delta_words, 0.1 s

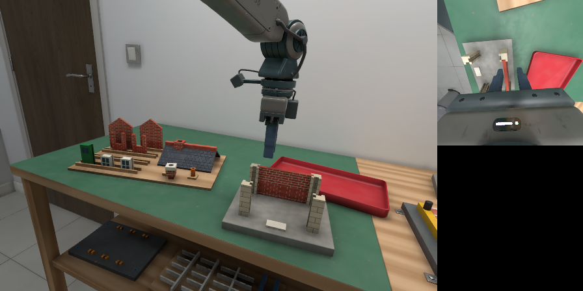R 123 179 500, 0 100 0, 31 0 95, 30. Camera 305, 2 33 94, 100 -5 0

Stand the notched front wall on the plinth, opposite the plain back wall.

R left 48 away 28 ccw 1
